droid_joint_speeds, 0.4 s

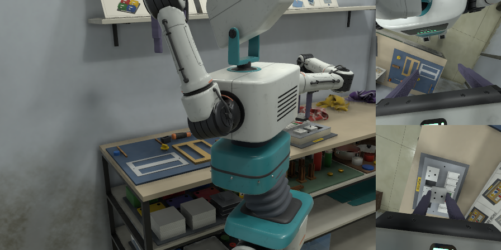R joints 99 125 -89 81 -96 98 -118, 89 -727 119, 0 1 -100, 96 -28 0, 46. L joints 162 9 -113 70 -21 109 -121, 303 36 518, 0 0 -100, 0 100 0, 128. Torso joints 392. Base. Camera -382 995 634, 53 -79 -31, -84 -54 -4

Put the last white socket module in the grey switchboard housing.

[0.04, -0.07, -0.08, -0.68, -0.07, -0.12, -0.42, 0.72, 0.00, 0.00, 0.00, 0.00, 0.00, 0.00, 0.00, 0.00, 0.001, 0.000, 0.000, 0.000]
